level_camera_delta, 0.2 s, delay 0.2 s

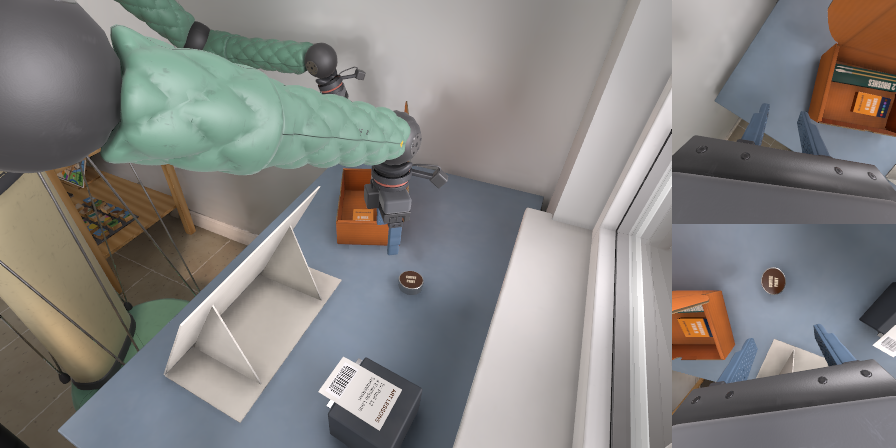R 83 520 589, -1 100 0, 14 0 -99, 80. L 19 537 1082, 34 94 -4, -11 0 -99, 41. Base. Camera 700, -2 64 77, 100 4 0

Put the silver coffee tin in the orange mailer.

R533539507499533500500 L501501501 B500500500
